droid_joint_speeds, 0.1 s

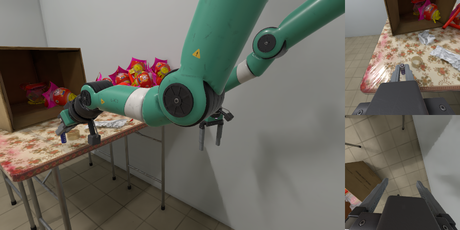R joints -17 43 13 0 -56 17, 389 -81 679, 0 0 -100, 0 -100 0, 80. L joints 28 12 78 1 -35 -1, 471 444 820, 73 37 -57, 45 -89 0, 13. Torso joints 286. Base. Camera -155 416 1059, 82 -47 -33, -49 -87 2

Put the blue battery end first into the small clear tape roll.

[0.00, 0.03, -0.08, 0.00, 0.04, 0.00, 0.00, -0.21, 0.31, -0.22, -0.07, -0.09, 0.09, 1.00, 0.000, 0.000, 0.000, 0.00]
